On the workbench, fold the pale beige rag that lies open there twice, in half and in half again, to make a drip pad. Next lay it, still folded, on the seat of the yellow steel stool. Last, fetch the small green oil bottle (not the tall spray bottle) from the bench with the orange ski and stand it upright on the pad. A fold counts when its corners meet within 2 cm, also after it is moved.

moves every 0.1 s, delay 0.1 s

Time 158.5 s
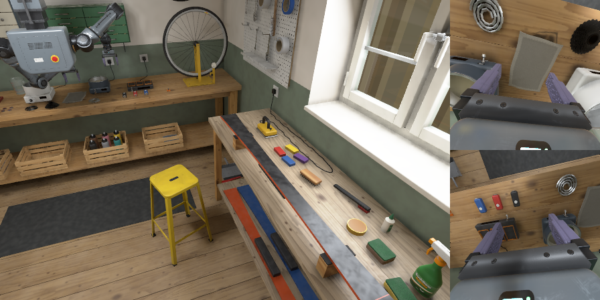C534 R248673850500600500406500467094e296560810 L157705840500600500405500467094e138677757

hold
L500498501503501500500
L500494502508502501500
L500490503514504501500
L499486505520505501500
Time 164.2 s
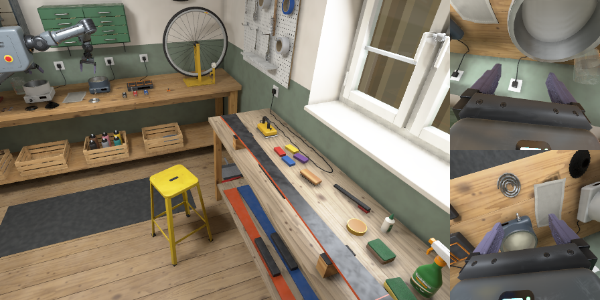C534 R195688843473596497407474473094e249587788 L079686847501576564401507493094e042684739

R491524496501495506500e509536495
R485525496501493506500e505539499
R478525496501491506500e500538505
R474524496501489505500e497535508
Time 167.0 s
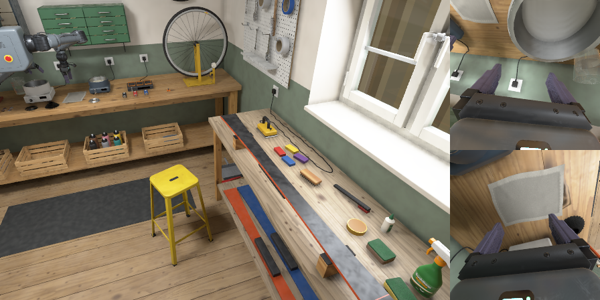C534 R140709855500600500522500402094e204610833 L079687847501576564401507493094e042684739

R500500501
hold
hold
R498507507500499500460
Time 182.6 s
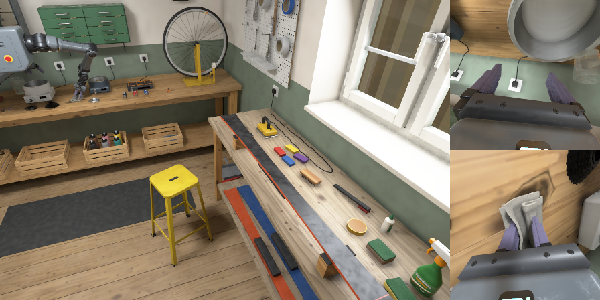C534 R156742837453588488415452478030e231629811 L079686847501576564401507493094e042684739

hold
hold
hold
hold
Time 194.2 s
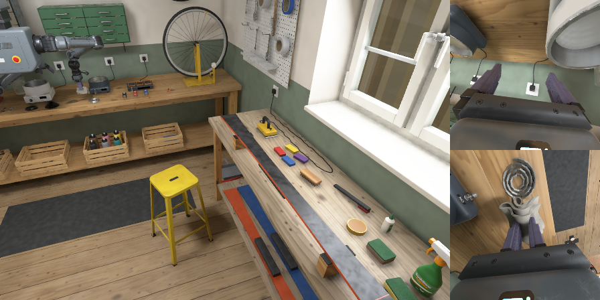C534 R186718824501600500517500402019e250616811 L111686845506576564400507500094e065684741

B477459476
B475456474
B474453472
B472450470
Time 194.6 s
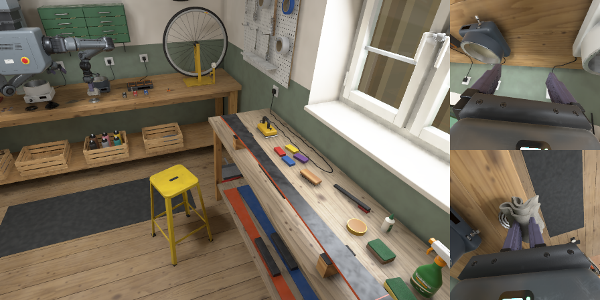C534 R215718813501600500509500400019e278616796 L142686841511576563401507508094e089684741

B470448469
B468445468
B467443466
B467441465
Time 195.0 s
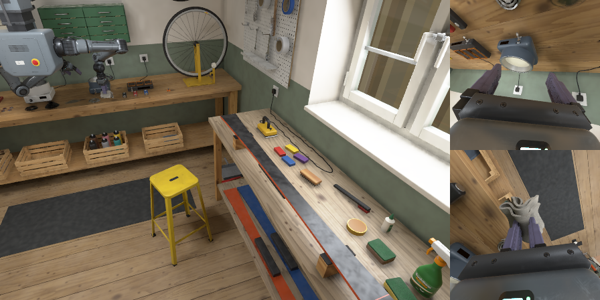C534 R251718797501600500499500400019e312616773 L181686832517576562402507518094e118684738

B466440464
R500500500500501500506 B465439464
B464438463
B464438463
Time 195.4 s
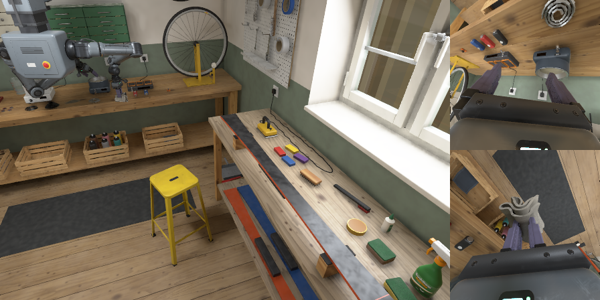C534 R289718775500600500487500401019e347616745 L224686818524576560405507529094e150684731

B463437463
B463437463
B464437462
B464437462
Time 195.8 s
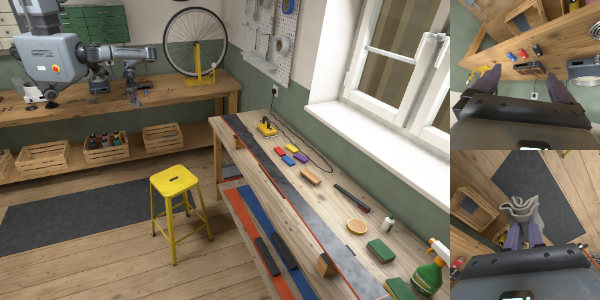C534 R326718748500600500476500403018e379616711 L266686798531577556409507540094e182684720

R500500500 B464438463
B465440465
B466441465
B468443466
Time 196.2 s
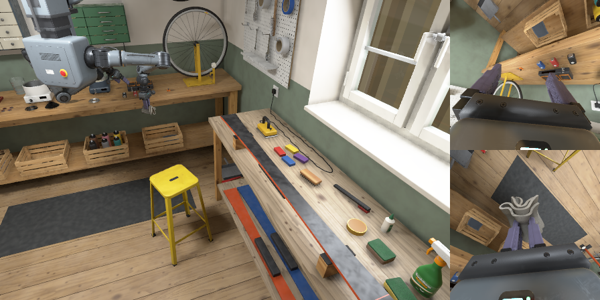C534 R358718718500600500465500406018e407616674 L304686774537576553414507550094e212684706

B469445467
B470447469
B471449470
B472452471
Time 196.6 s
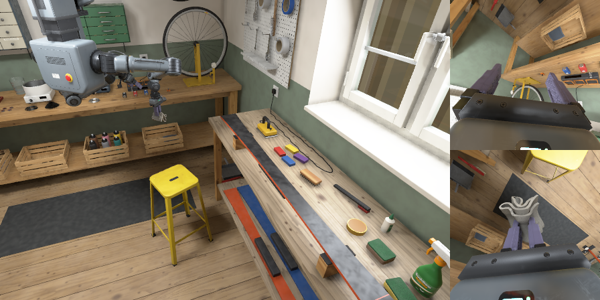C534 R383718688500600500456500410018e427616641 L335686750542576549419507559094e237684692

B474455473
B477458476
B479462478
B481465479
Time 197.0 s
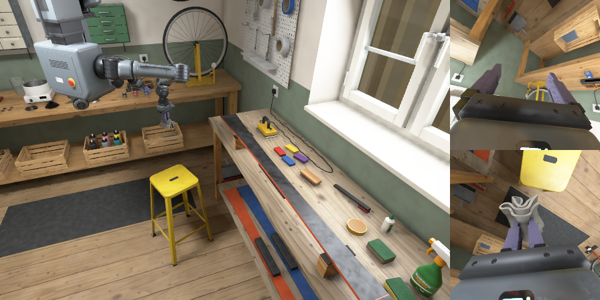C534 R401718663500600500449500414018e441616612 L357686728546576545424507565094e255684678

B482468481
B485472484
B487477486
B489481489
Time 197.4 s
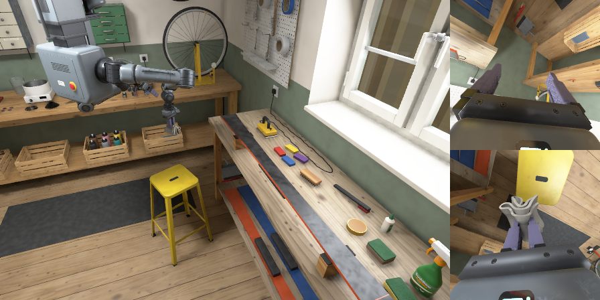C534 R411718646500600499445500417018e449616593 L372686713548576543428507569094e267684669

B492485491
B495489494
B497494496
hold
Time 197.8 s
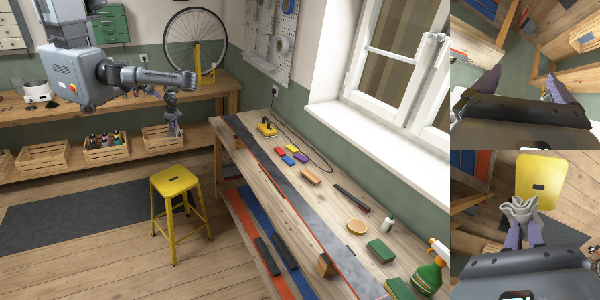C534 R415718639500600499443500418018e452616585 L377686707549576542429507570094e271684664

hold
hold
hold
R500502499
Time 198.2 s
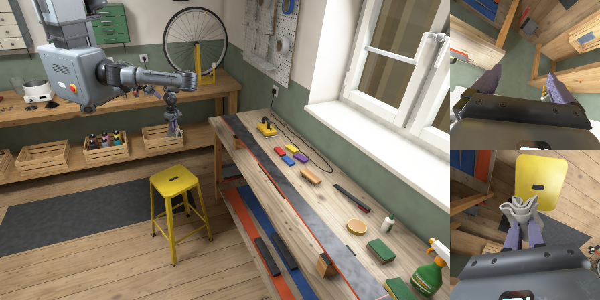C534 R415718639500600499443500418018e452616585 L377686707549576542429507570094e271684664

R500511495500502500500
R501522490500505500500
R502534484500507500500
R502542480501508500500
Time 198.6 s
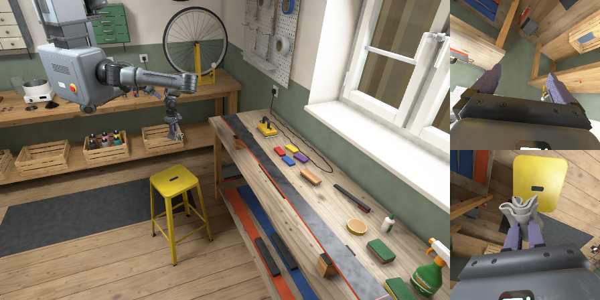C534 R415727635500600499438499421018e451621583 L377686707549576542429507570094e271684664

R502546478501508500500
R502548477500508500500e496518493
R502548478500509500500e495519495
R502547479501509500500e494520495
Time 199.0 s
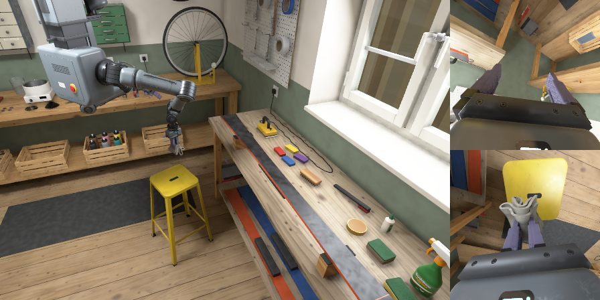C534 R416749625500600499429499429018e449630580 L377686707549576542429507570094e271684664

R502547479501508500500e493521497
R501547481501507500500e491523501
R499547484500505500500
R499547487
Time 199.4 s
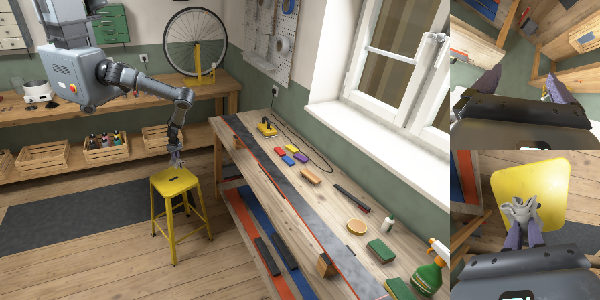C534 R417770617500600500423500437018e445640580 L377686707549576542429507570094e271684664

R498546489
R497543490
R494534490
R490526489
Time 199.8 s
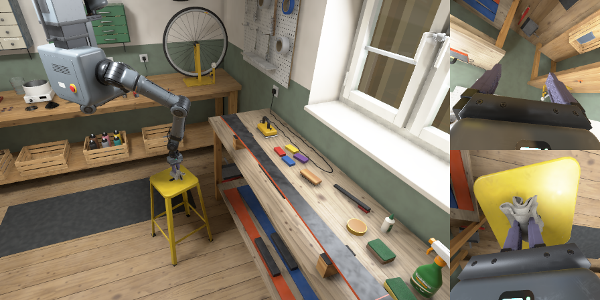C534 R415789612500600500423500437018e438652584 L377686707549576542429507570094e271684664

R488521488e489515504
R487518489e490513504
R494516496
R502515501
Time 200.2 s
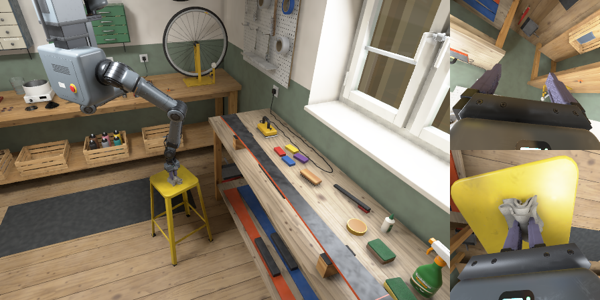C534 R410797608500600500423500437018e433659585 L377686707549576542429507570094e271685664

R506514505
R506513506
R504507504
R502504501
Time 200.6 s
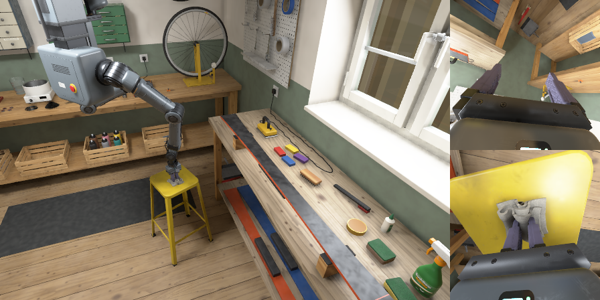C534 R412802610499600499423499437018e430662587 L377686707549576542429507570094e271684664

hold
hold
hold
R502503501501500499540
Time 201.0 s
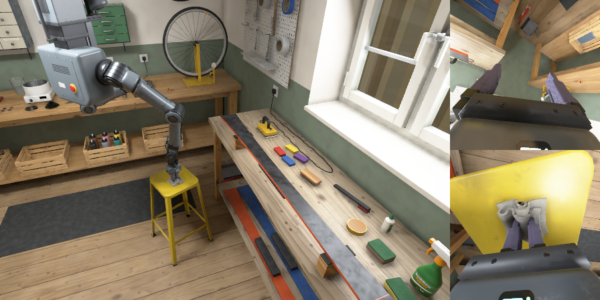C534 R412802610499600500422499437018e430662587 L377687707549576542429507570094e271684664

R502503501501500499540
R501503500500501499540
R501503500500501500540
R501503500500500500540
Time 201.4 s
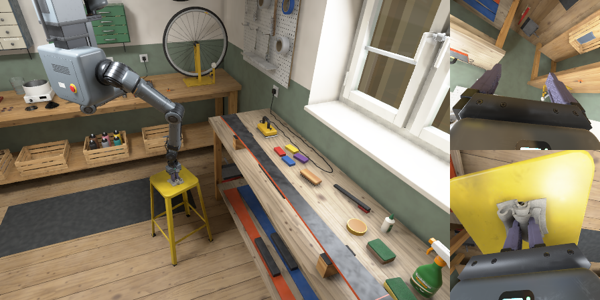C534 R413802610500600500422500437030e430662587 L377686707549576542429507570094e271685664

R500503500500500500535
hold
R500502499
hold
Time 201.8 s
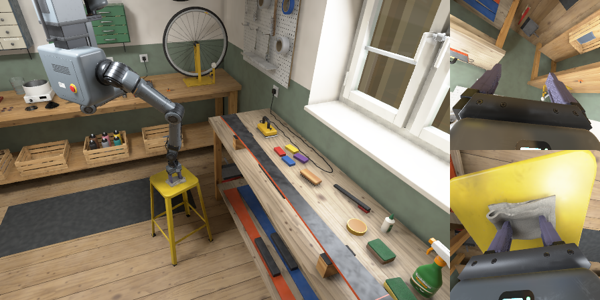C534 R413802610500600500422500437057e430662587 L377686707549576542429507570094e271685664

hold
hold
hold
R499499499
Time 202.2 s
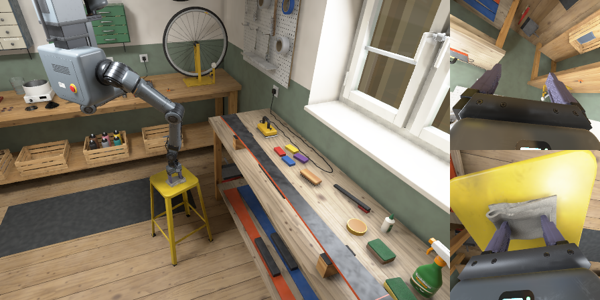C534 R413802610500600500422500437064e430662587 L377686707549576542429507570094e271685664

R499490499
R500481499
R502476497502500501500
R503478496505500504500
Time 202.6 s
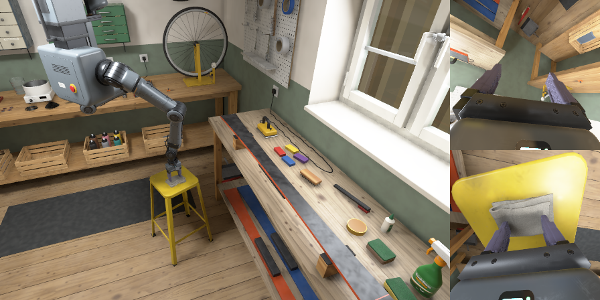C534 R413795610499600501422500437065e435656584 L377686707549576542429507570094e271685664

R504484495509500508500e514481480
R504488495512500510500
R505489494513500511500
R505489492514500511500
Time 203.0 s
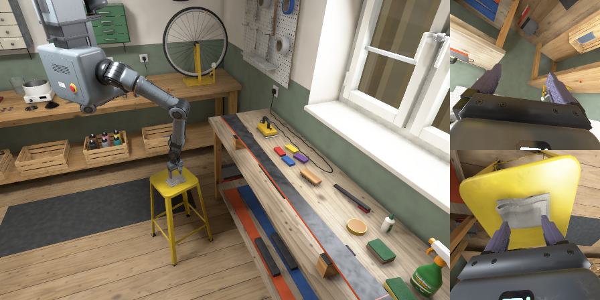C534 R415789607485597517422500437065e440649574 L377686707549576542429507570094e271684664

R506489493514500511500
R505490494512500510500
R504492496510500508500
R503495497507500505500
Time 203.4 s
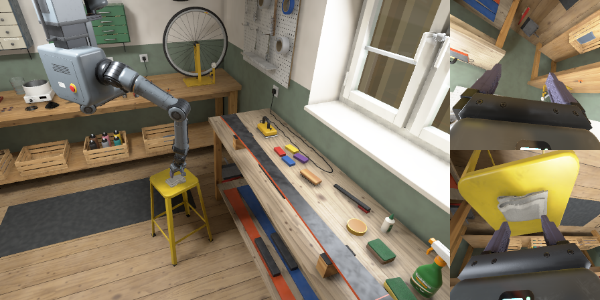C534 R417784605472589535422500437065e441647565 L377686707549576542429507570094e271684664

hold
hold
R500500500
hold
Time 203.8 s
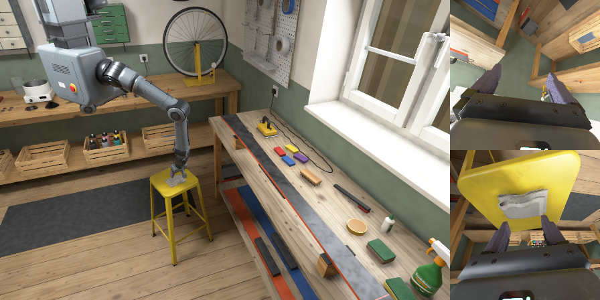C534 R418784604470588537422500437065e441647564 L377686707549576542429507570094e271684664

R502498498500501500505
R507491494500506501500
R514482487499511501500
R521473480498516501500
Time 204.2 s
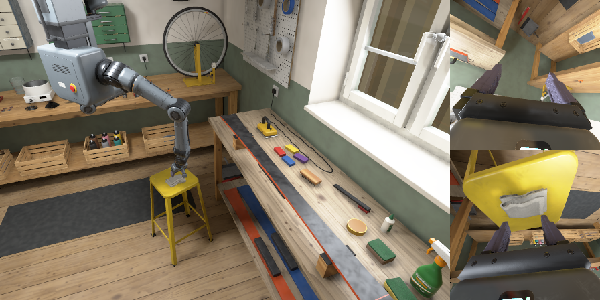C534 R421779601473588539417499444065e442643560 L377686707549576542429507570094e271684664

R525467477497520500500
R526465475497522501500
R527464475498522501500
R528464475498522501500
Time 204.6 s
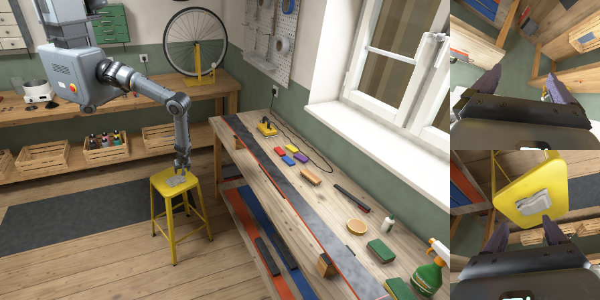C534 R432764590486590542404497474070e444627545 L377686707549576542429507570094e271684664

R527464475498522501500
R527465475498522501500
R528466473497522501500
R529467472497522501500
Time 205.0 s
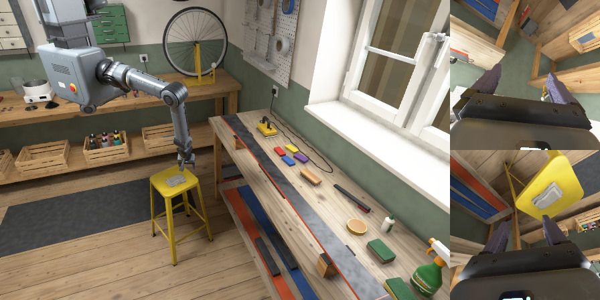C534 R445748579499591541400495508070e442610534 L377686707549576542429507570094e271684664

R530468471498522501500e488467478
R531470470498521500500e485472478
R531473469498520500500e486473483
R532475468498518501500e487478486
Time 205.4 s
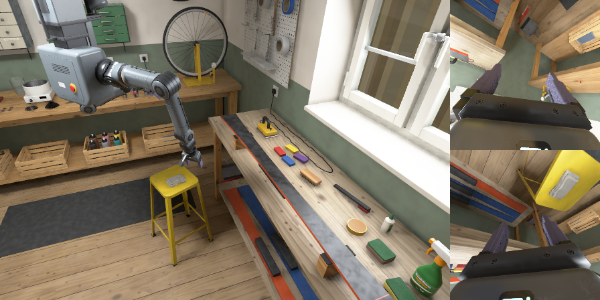C534 R459734565511592536409495541070e436597525 L377686707549576542429507570094e271684664

R533477466498516501500
R534479466498516500500
R534482465498516501500
R535483465498516501500
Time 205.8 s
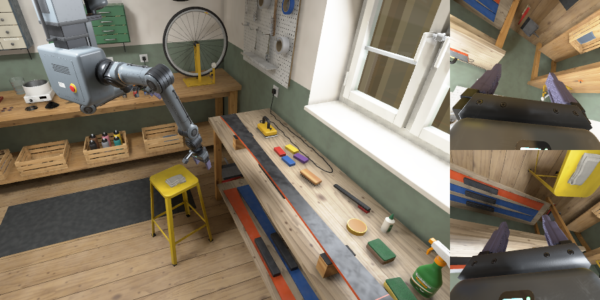C534 R473725550518594530422495562070e431589521 L377686707549576542429507570094e271684664

R536483465498516500500
R535482464498516500500
R534482464498516500500
R535483465498516500500
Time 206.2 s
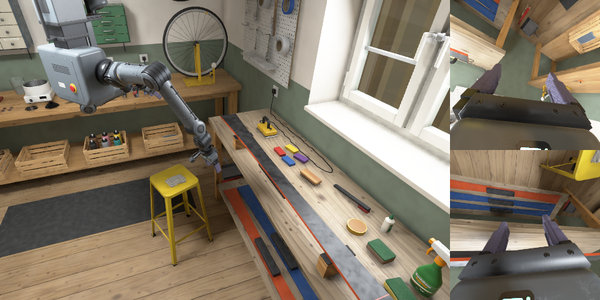C534 R489717534524595522440497580070e429587519 L377686707549576542429507570094e271684664

R534483465498516501500
R533483465498516501500
R531485468498514500500
R523489475498511500500
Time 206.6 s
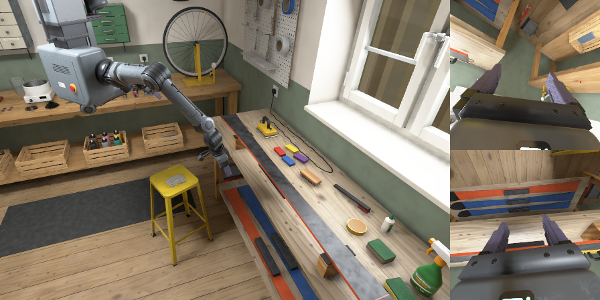C534 R504710518527595513460499592070e430589520 L377686707549576542429507570094e271684664

R515492484499508500500
R508496492499504500500
hold
hold
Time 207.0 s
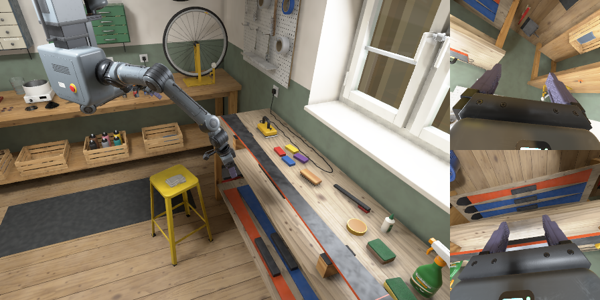C534 R508707514528596509467500595070e431590521 L377686707549576542429507570094e271684664

hold
hold
hold
B501496500
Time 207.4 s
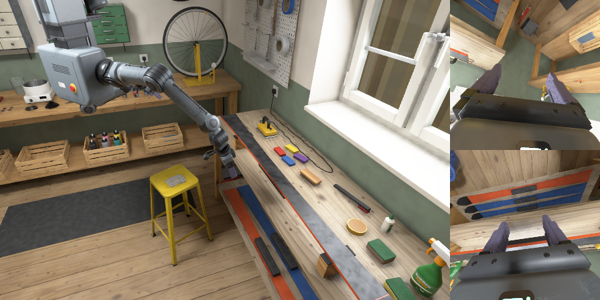C534 R508708514528596509467500594070e431590521 L377686707549576542429507570094e271684664

B502491500
B504484500
B505478500
B506473500
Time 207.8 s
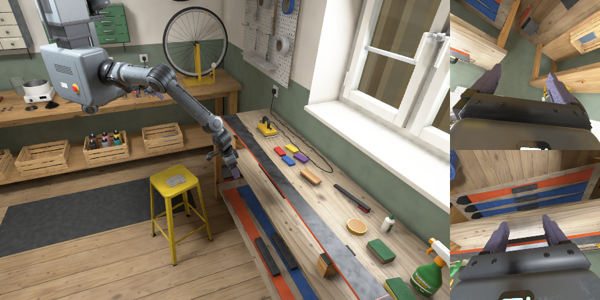C534 R514708512528596509467500594070e438590519 L383686705549576542429507570094e278684662

B508468500
B509462500
B510457501
B511453501
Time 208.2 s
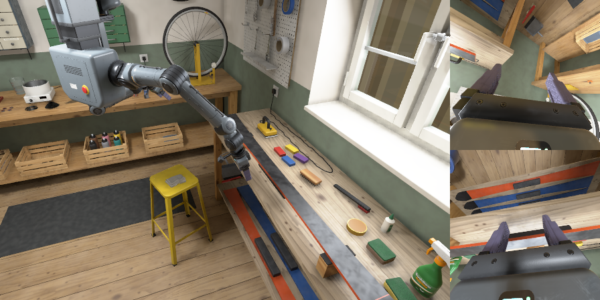C534 R530708507528596509467500594070e454590514 L399686700549576542429507570094e294684657

B512449500
B513445500
B513441500
B514439500
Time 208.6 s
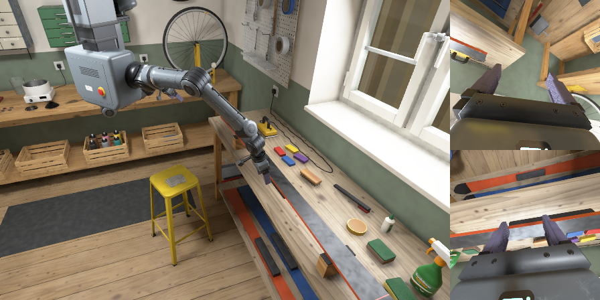C534 R554708500528596510467500594070e478590507 L423686693549576542429507570094e318684650

B515436500
B516434500
B516433501
B516431501
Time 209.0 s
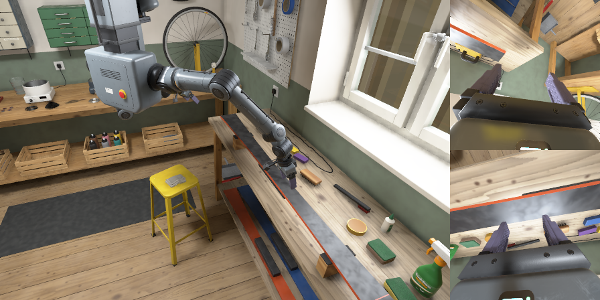C534 R583707492528596510467500594070e507590498 L452686685549576542429507570094e346684642

B516430500
B516430500
B516431500
B516432500
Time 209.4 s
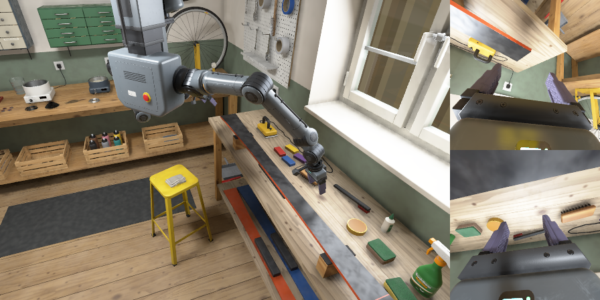C534 R614707483528596510467500594070e538590489 L483686675549576542429507570094e377684632

B516433500
B515435501
B514437501
B514440500
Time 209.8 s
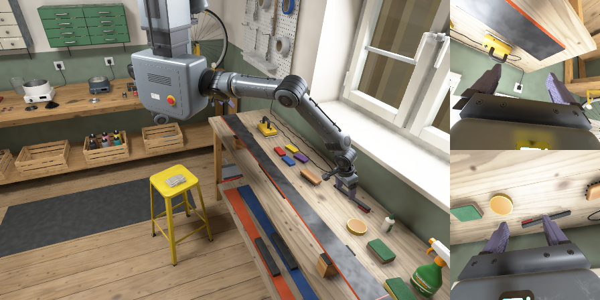C534 R643707475528596510467500594070e566590481 L511686667549576542429507570094e406684624

B513443500
B512447500
B512451500
B511456500
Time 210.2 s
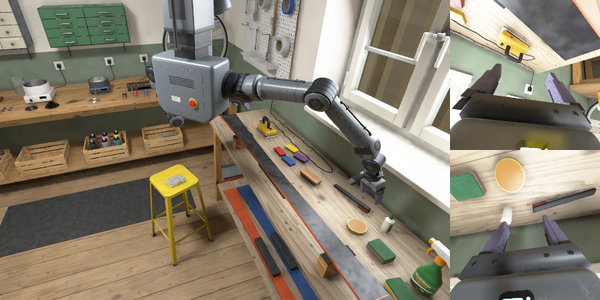C534 R667707467528596510467500594070e590590474 L535686660549576542429507570094e430684617

B509460500
B508465500
B507470500
B506476501
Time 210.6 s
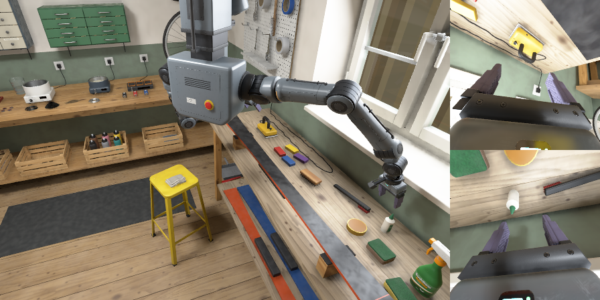C534 R683707463528596510467500594070e606590469 L551686655549576542429507570094e445684612

B504482501
B503487500
B502493499
hold
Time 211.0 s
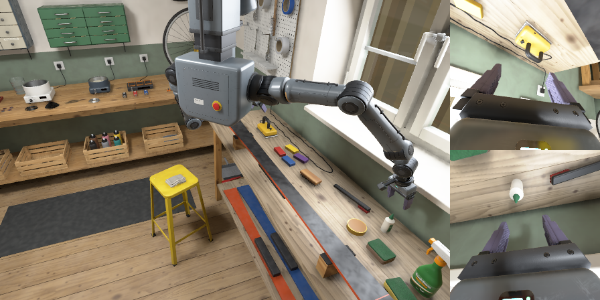C534 R689707461528596510467500594070e612590467 L557686653549576542429507570094e451684610

hold
hold
hold
R498510496
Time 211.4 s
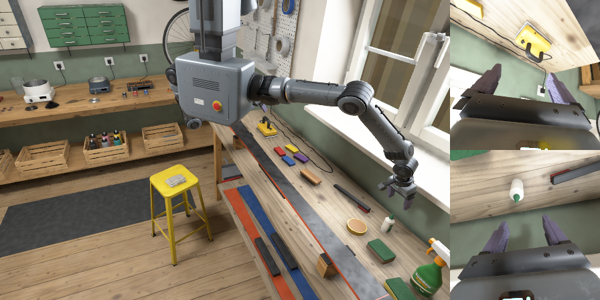C534 R688707461528596510467500594070e612590467 L557686654549576542429507570094e451684610

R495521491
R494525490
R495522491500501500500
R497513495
